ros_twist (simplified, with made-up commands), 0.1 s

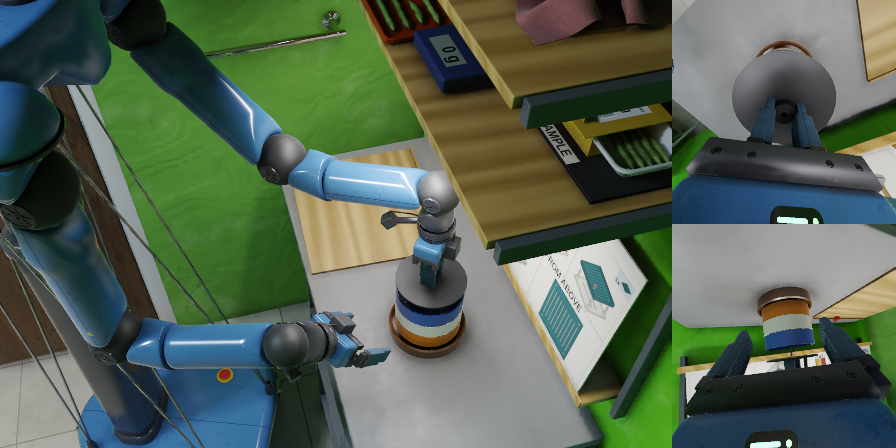R 520 -118 135, 51 55 -66, -73 68 0, 94. L 641 6 182, 0 0 -100, 35 94 0, 27. Base. Camera 599 -849 1258, -11 67 -74, 99 12 -4

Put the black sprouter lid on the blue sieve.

right_twist: {linear: {x: 0.000, y: 0.000, z: 0.000}, angular: {x: 0.00, y: 0.00, z: 0.00}}
right_gripper: {position: 0.094}
left_twist: {linear: {x: -0.004, y: 0.001, z: -0.018}, angular: {x: 0.00, y: 0.00, z: 0.00}}
left_gripper: {position: 0.000}
cmd_vel: {linear: {x: 0.000, y: 0.000}, angular: {z: 0.00}}
